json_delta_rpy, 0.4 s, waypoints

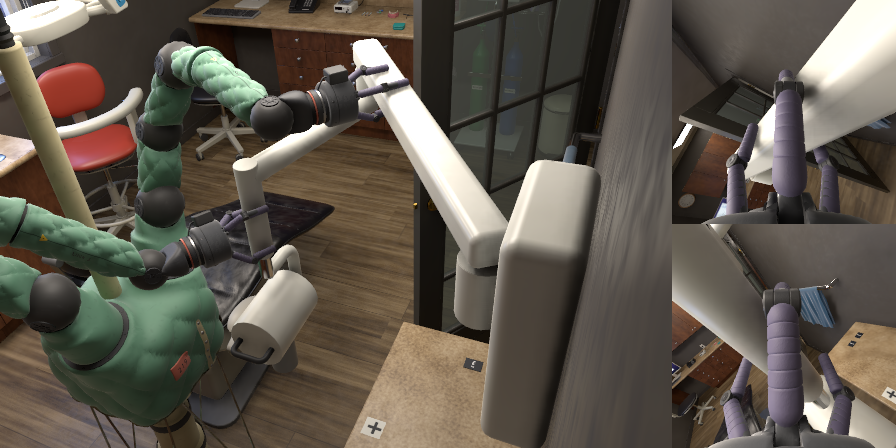R 408 86 1494, 56 83 0, 83 -56 0, 102. L 619 279 1724, 68 73 0, 64 -59 -50, 78. Camera 981 -699 2199, -37 71 -60, 91 41 -8

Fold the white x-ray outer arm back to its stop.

{"right": {"position": {"x": -0.4, "y": 0.5, "z": -0.1}, "rotation": {"roll": 0.0, "pitch": 0.1, "yaw": 0.0}, "grip": 0.60}, "left": {"position": {"x": -0.5, "y": 0.0, "z": 0.3}, "rotation": {"roll": 0.0, "pitch": 0.1, "yaw": 0.2}, "grip": 0.66}}
